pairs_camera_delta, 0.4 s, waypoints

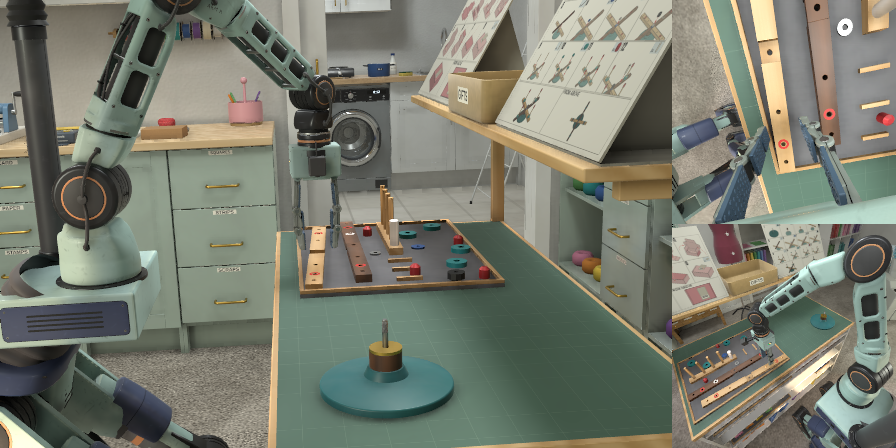R -35 25 1564, 3 97 22, 99 -6 12, 49. Base. Camera 1204, -4 -97 -22

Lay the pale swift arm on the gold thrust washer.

position x=-6 y=+12 z=+86 rotation rx=+0.7 ry=+7.1 rz=+1.4 | base forward=+0 left=+0 turn_left=+0.0
